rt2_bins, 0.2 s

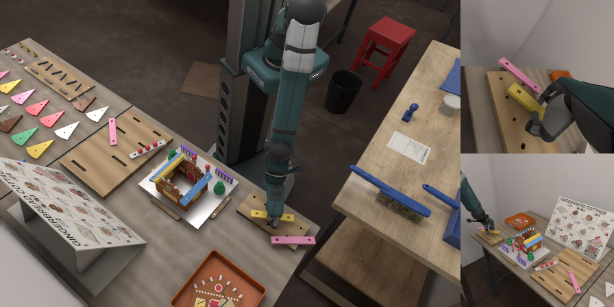R 506 -328 40, -2 0 -100, 80 -59 -2, 8, tips 18 32 106, 17 65 107, 7 45 63. Base. Camera 788 -723 941, -49 36 -79, 52 85 7

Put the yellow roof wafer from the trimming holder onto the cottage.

0 114 114 139 124 146 143 255 128 128 128 128 128 128 128 128 128 128 128 128
